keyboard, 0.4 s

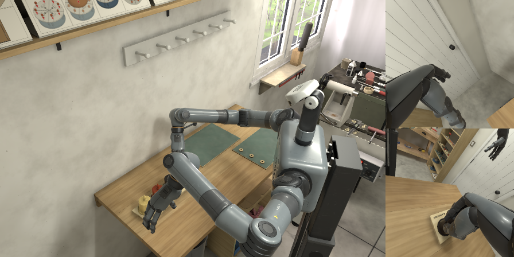R -42 1126 1247, 1 100 0, -2 0 -100, 6, tips 17 35 123, 24 56 125, 6 58 124, -14 43 56. L -96 939 747, 0 100 1, 74 0 67, 96, tips 17 13 122, 29 -106 123, 6 -107 125, -18 -107 121. Camera 2169, 1 60 80, 100 -2 0

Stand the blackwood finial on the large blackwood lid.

R> a43 f29 s50 x6
